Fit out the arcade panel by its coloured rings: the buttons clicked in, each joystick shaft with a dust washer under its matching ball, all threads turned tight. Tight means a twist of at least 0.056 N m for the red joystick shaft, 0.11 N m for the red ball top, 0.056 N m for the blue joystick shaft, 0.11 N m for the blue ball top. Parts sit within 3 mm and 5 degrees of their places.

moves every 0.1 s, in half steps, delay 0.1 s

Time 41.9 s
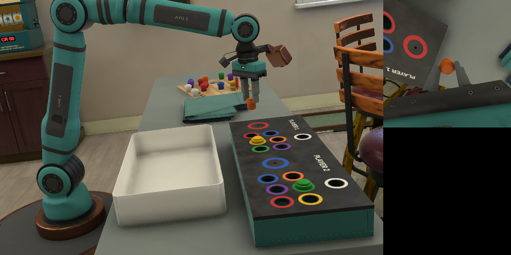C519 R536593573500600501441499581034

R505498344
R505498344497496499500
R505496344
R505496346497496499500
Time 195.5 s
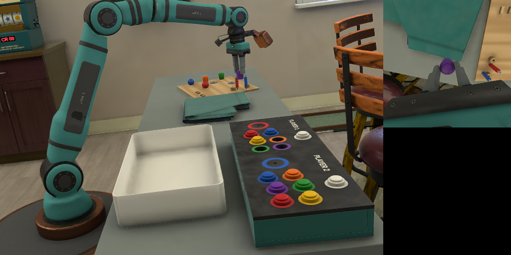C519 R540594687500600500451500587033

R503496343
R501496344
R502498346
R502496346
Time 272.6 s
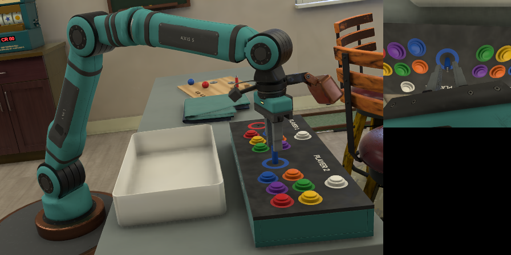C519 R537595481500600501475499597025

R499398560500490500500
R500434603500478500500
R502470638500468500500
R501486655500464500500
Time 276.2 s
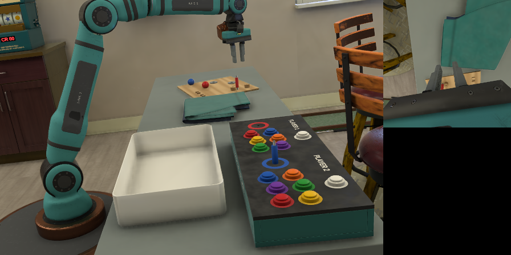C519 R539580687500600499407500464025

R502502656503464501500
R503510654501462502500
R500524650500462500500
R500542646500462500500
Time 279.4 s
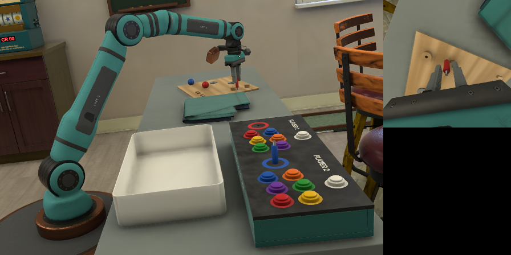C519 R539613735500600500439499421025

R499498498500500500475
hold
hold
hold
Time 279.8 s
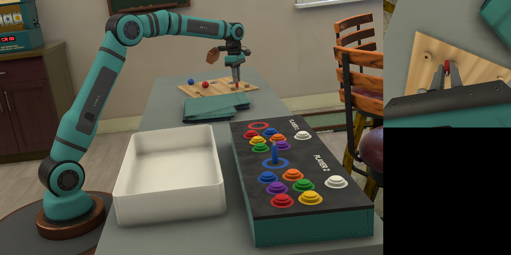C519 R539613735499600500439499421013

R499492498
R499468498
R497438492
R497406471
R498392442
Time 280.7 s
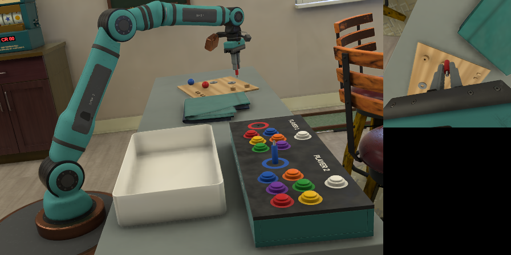C519 R539594720500600500439500420013

R495490343
R495494343
R494496341
R494496341
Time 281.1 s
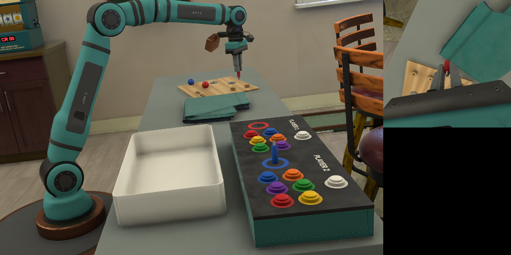C519 R539593699500600500439500420013

R494496341
R494496341
R494496341
R494496341
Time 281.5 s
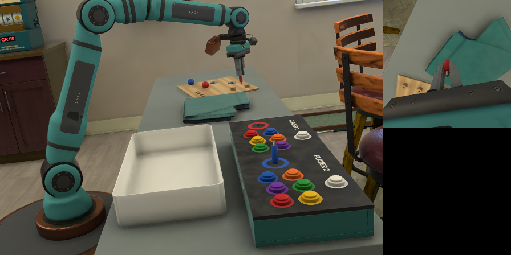C519 R539593672500600500439500420013

R496496340
R494498341
R494496341
R495498343
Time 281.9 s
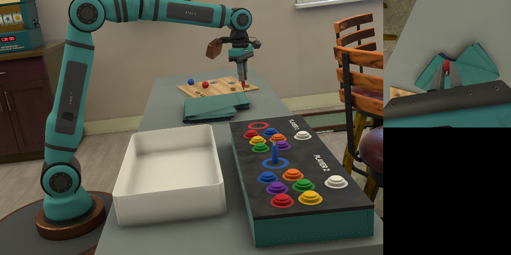C519 R538593647500600500439500420013

R495496343
R495498343
R495496343
R495498343
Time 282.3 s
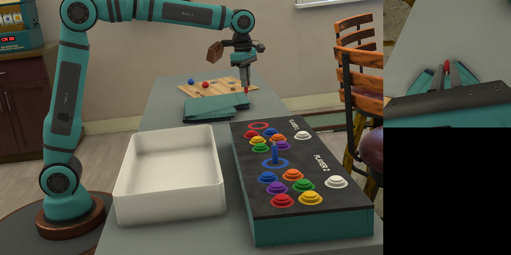C519 R538593623500600500439500420013

R495498343
R495498343
R495496343
R495496343
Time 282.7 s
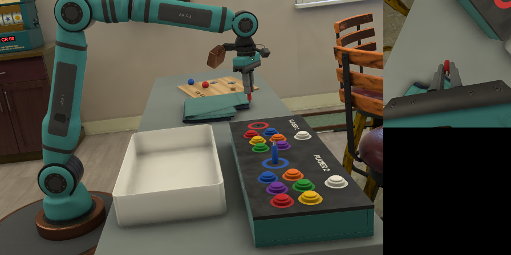C519 R538593598499600500439500420013

R495496343
R495496343
R496498345
R495502350
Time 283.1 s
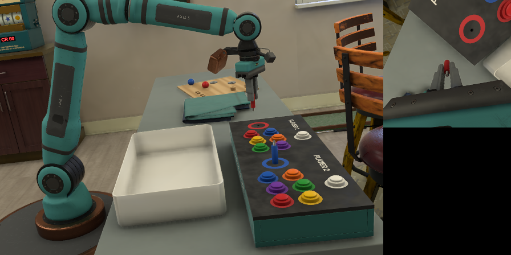C519 R538593574500600501439500420013

R496510373
R497516404
R497514445
hold
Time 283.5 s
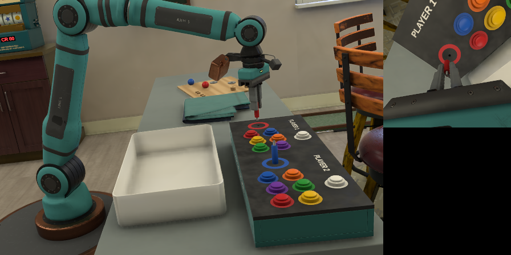C519 R537595554500600500439500420013

hold
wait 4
R498496504
hold
hold
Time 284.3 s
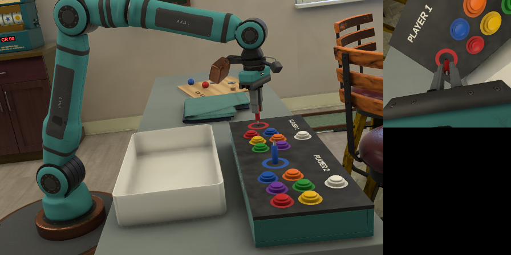C519 R537596552500600500439500421013

R498502504
R498506504
R498512504
R498514504
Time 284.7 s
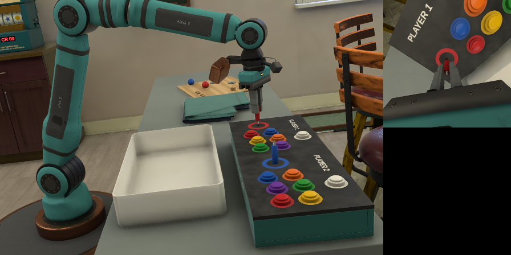C519 R537596553500600500439500421013

hold
hold
R498500501
hold
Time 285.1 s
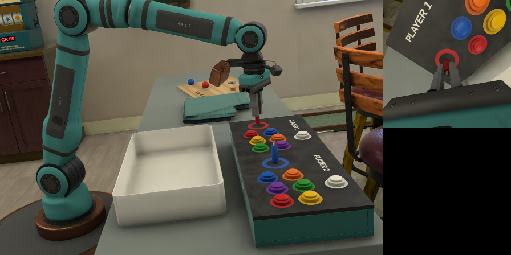C519 R537598553500600500439499421013

hold
R498504501
R498508501500508500500
R498508501500546500500
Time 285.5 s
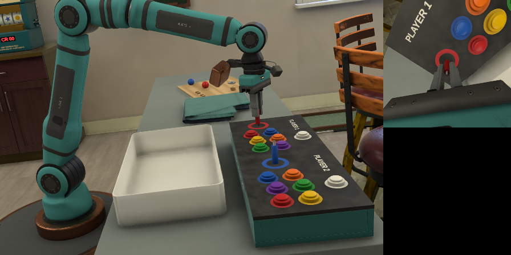C519 R537599553500600500439500421013

R498504501500590500500
R497502502499626498500
R497502502499642498500
R498502504499648498500
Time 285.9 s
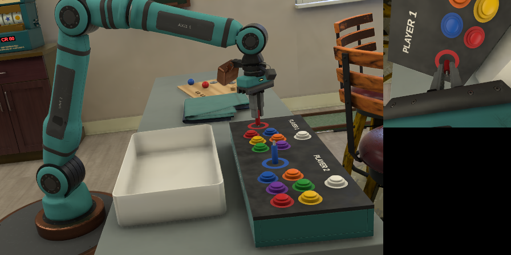C519 R537599553499600500415500447013

R498502504499650498500
R499502503499650498500
R499502503498650501500
R498500501498652501500
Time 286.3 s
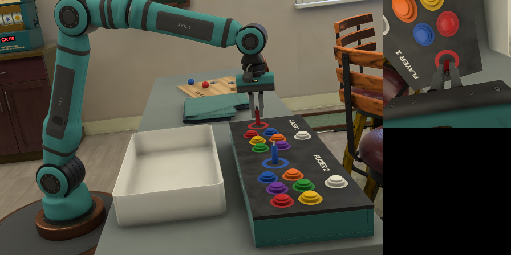C519 R537600553500600501403500524013

R498500501498652501500
R499500503498652501500
R499500503498650501500
R499500503498650501500
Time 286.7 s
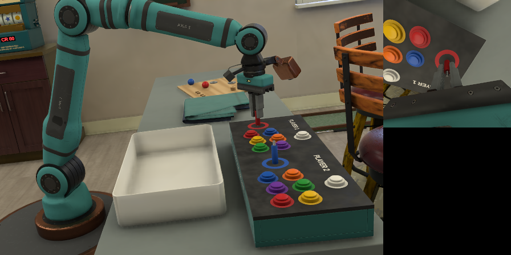C519 R537600553500600501450499587013

R499500503498650501500
R499500503498650501500
R498500501498650501500
R498500501498652501500
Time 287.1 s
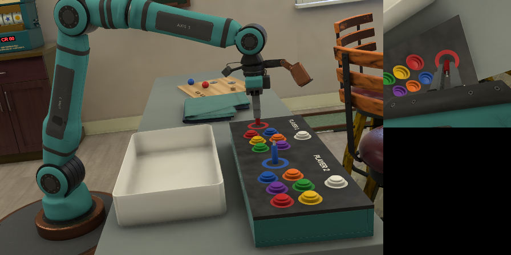C519 R537600553500600500529500596013

R498500501498652501500
R498500501501652502500
R498500501501650502500
R498500501501650502500
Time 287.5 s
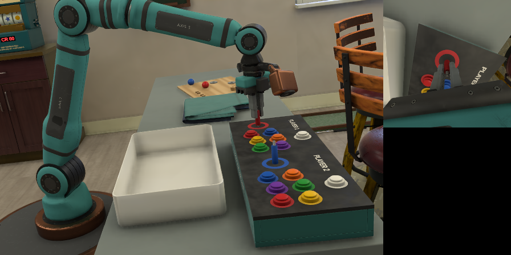C519 R537600553500600500584500554013

R498500501501650502500
R498500501501650502500
R498500501501652502500
R498500501500652500500
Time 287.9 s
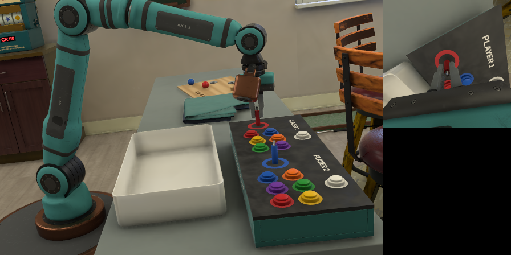C519 R537600553500600500594500467013

R498500501500652500500
R498500501500650500500
R498500501500642500500
R497500502500606500500
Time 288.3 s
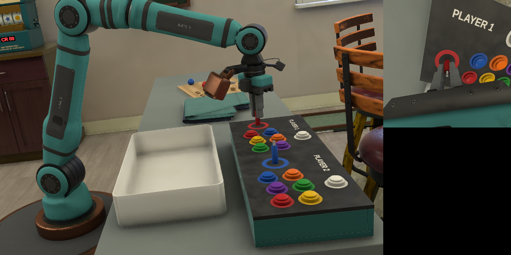C519 R537600553500600500540500409013

hold
hold
hold
hold
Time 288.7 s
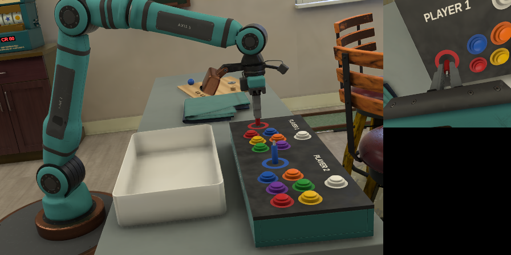C519 R537600553500600500496500400013

hold
R497500502500500500510
R497500502500500500507
hold
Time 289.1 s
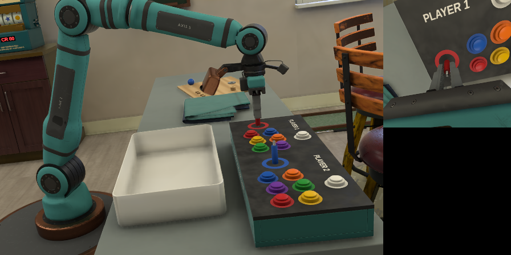C519 R537600553500600500495500400023

hold
R498496501500494500500
R498496501500454500500
R498496501500408500500
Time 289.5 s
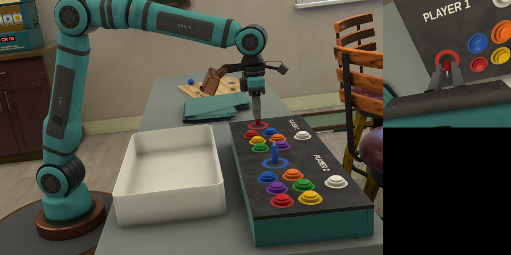C519 R537600553500600500497500400020

R498498501500370500500
R498498501500354500500
R498498501500348500500
R498496501500346500500
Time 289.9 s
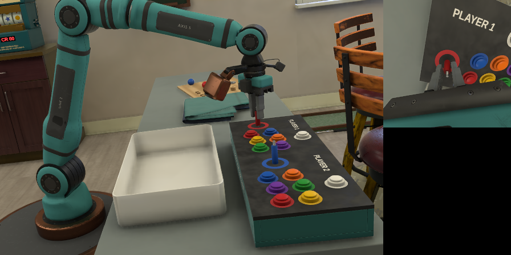C519 R537600553500600500558500419020

R498496501500346500500
R498496501500346500500
R498498501500346500500
R497496502500346500500
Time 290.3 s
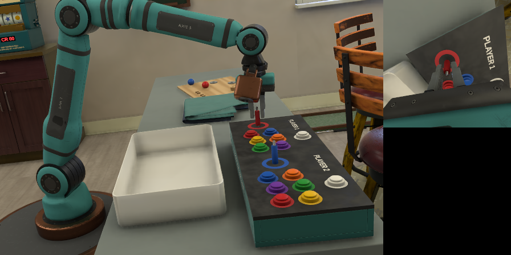C519 R537600553499600500599501489020

R497496502502346499500
R497496502502346499500
R498498501502346499500
R498498501501346497500
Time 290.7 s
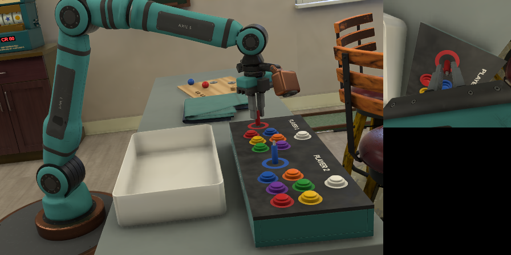C519 R537600553499600500575501566020

R498498501501346497500
R498496501502346499500
R498496501500346500500
R498496501500346500500
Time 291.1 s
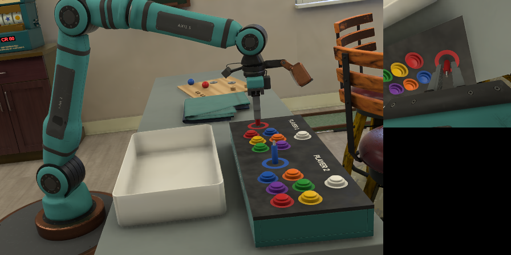C519 R537600553500600500502500600020

R498498501500344500500
R498496501502344499500
R498498501501346502500
R498498501501354502500
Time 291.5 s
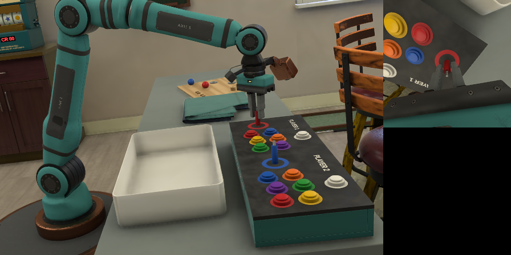C519 R537600553500600500426500568020

R498498501500392500500
hold
hold
R497496502500494500480
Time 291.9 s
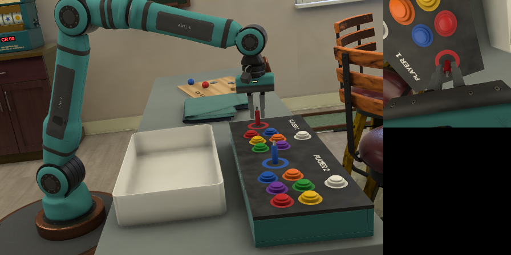C519 R538600553500600500402500519020

hold
hold
hold
R498496501501508502500
R498496501500546500500
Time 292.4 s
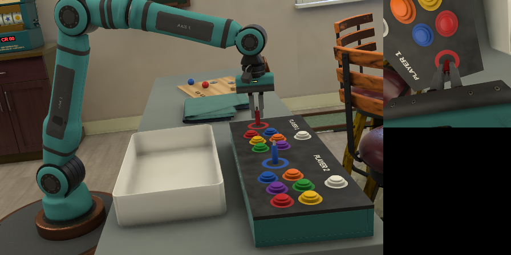C519 R537600553500600500401500517013

R498496501500590500500
R498496501500628500500
R498496501500646500500
R498496501500652500500
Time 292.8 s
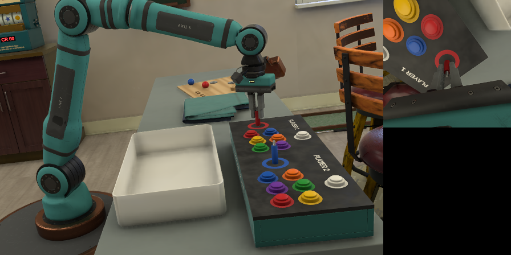C519 R537600553500600500419500559013

R498496501500654500500
R498496501500654500500
R498496501500654500500
R497496502500654500500
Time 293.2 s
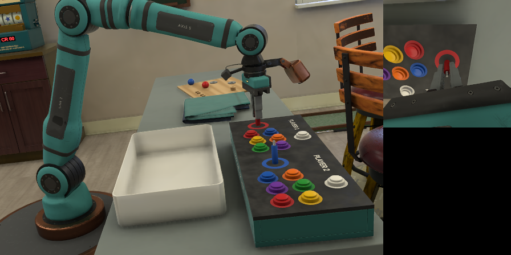C519 R537600553500600500489500599013

R497496502500654500500
R497496502500654500500
R498496501500654500500
R498496501500654500500
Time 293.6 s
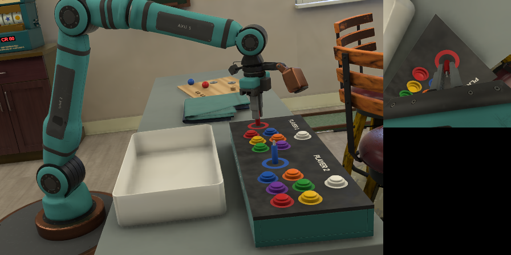C519 R537600553500600500566500575013

R498496501498654501500
R498496501498654501500
R498496501498654501500
R498496501500654500500
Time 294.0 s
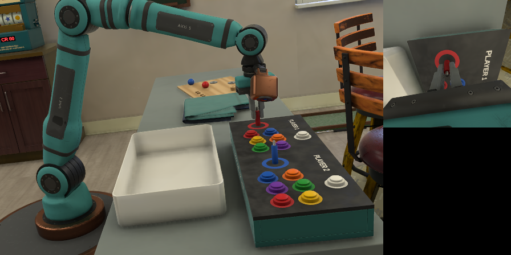C519 R537600553500600500600500501013

R498496501500654500500
R498496501500656500500
R498496501498656501500
R498496501500654500500
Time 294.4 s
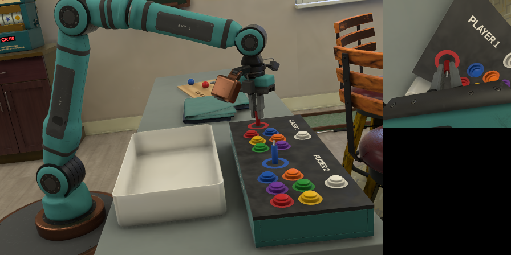C519 R537600553500600500568500426013

R498496501500646500500
R498496501500608500500
hold
hold
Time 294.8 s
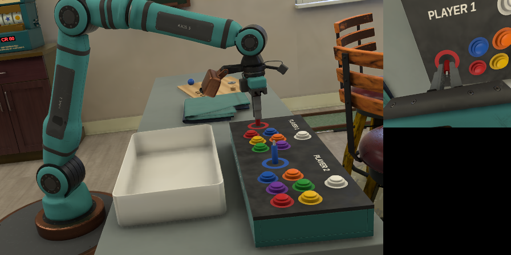C519 R537600553500600500501500400013

hold
hold
hold
R498494501500500500510
R498494501500500500507
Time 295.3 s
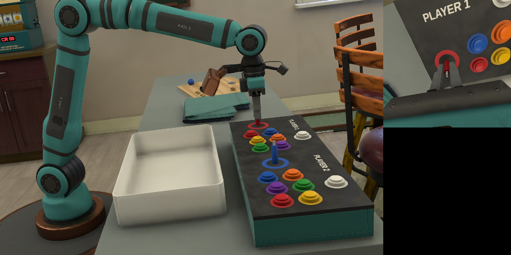C519 R537600553500600500495500400013

hold
hold
R498498504500492500500
R498498504500454500500
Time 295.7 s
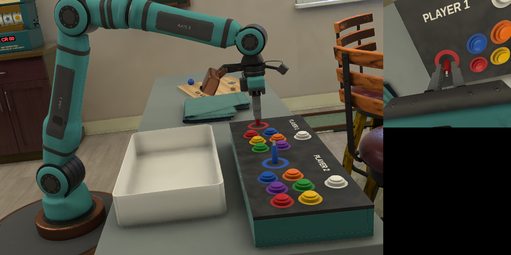C519 R537600553500600500495500400020

R497498502500410500500
R498498501500372500500
R498498501500354500500
R498498501500348500500
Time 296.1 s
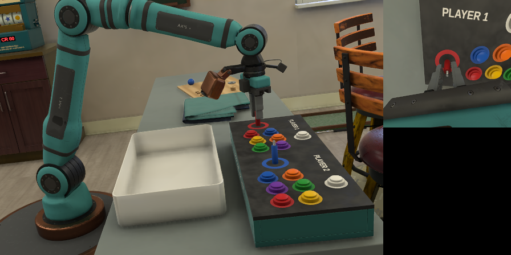C519 R537600553500600501540501408020

R498496501499346498500
R498496501499346498500
R498496501499346498500
R498496501499346498500
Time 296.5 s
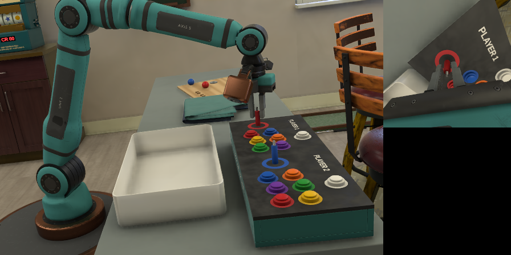C519 R537600553500600501591501458020

R498498501500346500500
R498496501500346500500
R497498502500346500500
R497496502499344498500
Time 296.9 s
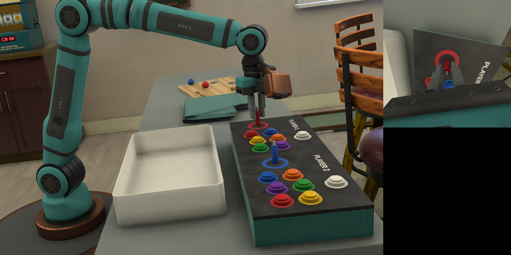C519 R538600553499600500587501549020

R497496502501344497500
R498496501502346499500
R498498501500346500500
R498498501500346500500
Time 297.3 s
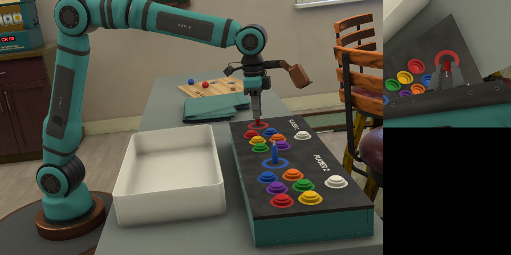C519 R537600553500600500522500598020

R498498501500346500500
R498496501502346499500
R498496501501346502500
R498496501501346502500
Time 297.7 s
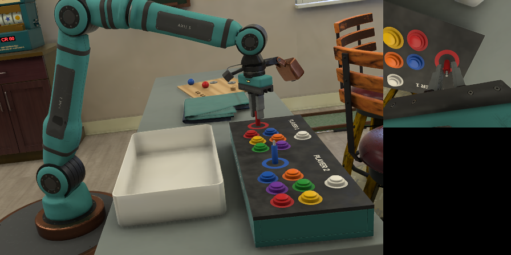C519 R537600553500600500442500582020

R498496501501354502500
R498498501500392500500
hold
R498498501500474500500
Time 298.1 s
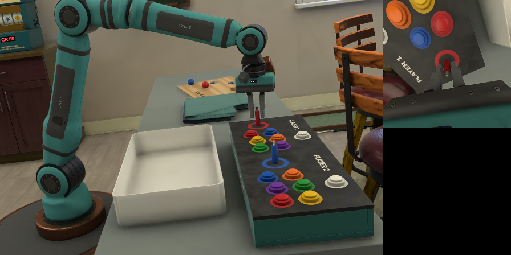C519 R537600553500600500403500523020

R498496501500492500480
hold
hold
hold
R498496501500508500500
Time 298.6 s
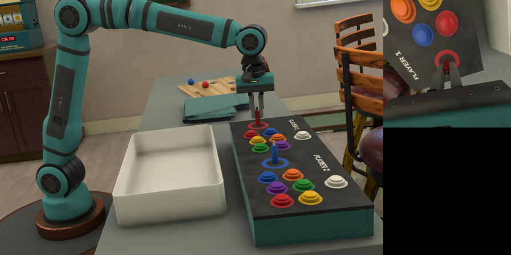C519 R537600553500600500401500516013

R498496501500548500500
R498496501500592500500
R498496501500630500500
R498496501500646500500
